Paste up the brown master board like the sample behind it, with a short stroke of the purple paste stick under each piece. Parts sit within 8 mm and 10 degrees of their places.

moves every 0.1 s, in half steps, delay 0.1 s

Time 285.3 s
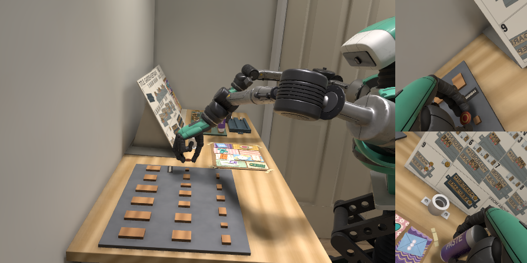C517 R531590590503600498400503500024t515526625i524565626m506564625r489543556l478542551e636546614 L500601503501600498600499499017t514471624i524438626m506439625r490460564l479461558e556532426

R503496524500502500500t501510498i499493498m500497499 L510490520e498490518
R504496537t501509498 L517492533e497484530
R506496551500506500500t501508498 L525494548
R508496566500512500500i499494498m500498499 L530496559
R508490577500518500500r500499500l500499501 L535496574
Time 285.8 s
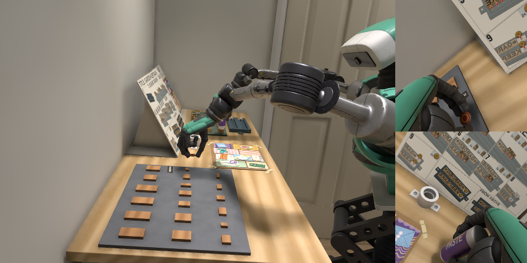C517 R532589602503600497400503505024t515525624i524565625m506564625r489543556l478542551e639546616 L505599514501600498600499499017t514471624i524438626m506439625r490460564l479461558e555529434

R509492587500522497500t501511498m500497499 L540496583
R510494591500524497500t501514497i499492498m500496499e507490502 L547498590e498494581
R511494590500524497500t501515496i498491498m500495498r500501500l500501500 L547500593e502492588
R510492583501522499500 L547498596
R509494573501516499500t501513497r500501499 L548500594
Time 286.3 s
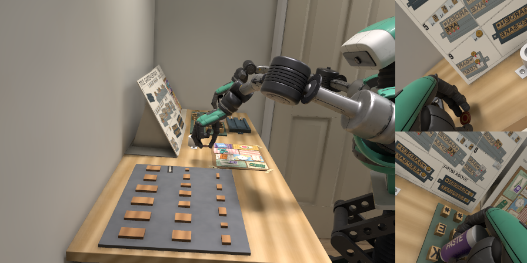C517 R535587626504600496404505526024t515526624i524566626m506564625r490543556l478542551e641545616 L516598538501600498600499499017t514471624i524438626m506439625r490460564l479461558e554528456

R506494563501512499500t501512498i499492498m500496499 L547500593
R505494553t501511498 L544502590e523506587
R505496541500504500500 L543504586
R506496533t501509498i499494498m500497499 L539506578
R502496523t501507499i499495499m500498500r500499500 L535510568
